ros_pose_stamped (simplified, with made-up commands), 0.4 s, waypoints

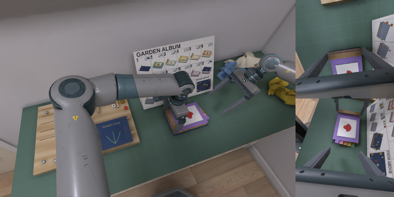R 517 -328 884, 0 57 -82, 100 0 0, 104. L 519 -81 849, 0 1 -100, 100 -1 0, 124. Base. Camera 223 143 1522, 54 -19 -82, -32 -95 1
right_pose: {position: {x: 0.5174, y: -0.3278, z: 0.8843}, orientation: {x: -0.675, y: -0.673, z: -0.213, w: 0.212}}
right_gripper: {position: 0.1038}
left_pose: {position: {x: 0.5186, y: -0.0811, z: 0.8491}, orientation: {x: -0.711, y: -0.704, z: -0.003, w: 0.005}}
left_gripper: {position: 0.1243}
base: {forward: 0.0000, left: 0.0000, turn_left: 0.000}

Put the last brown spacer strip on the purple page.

left_pose: {position: {x: 0.5182, y: -0.0834, z: 0.8472}, orientation: {x: -0.710, y: -0.704, z: -0.004, w: 0.005}}
left_gripper: {position: 0.1142}
